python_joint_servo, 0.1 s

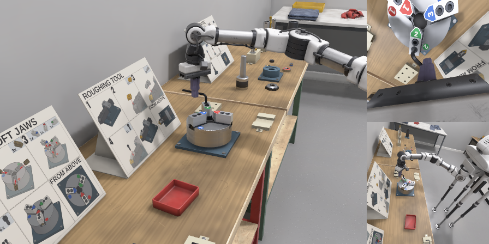R joints 33 99 -90 59 -82 95 -120, 893 -33 159, 0 0 -100, 55 83 0, 0. Torso joints 626. Base. Camera 378 1203 688, 37 -82 -43, -91 -41 -1
arm.servo_j([0.571, 1.735, -1.563, 1.027, -1.431, 1.663, -2.095])
arm.gripper.move(0.000)
torso.move(0.626)
base.move(0.000, 0.000, 0.000)

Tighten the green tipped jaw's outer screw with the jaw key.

arm.servo_j([0.593, 1.738, -1.562, 1.020, -1.434, 1.663, -2.123])
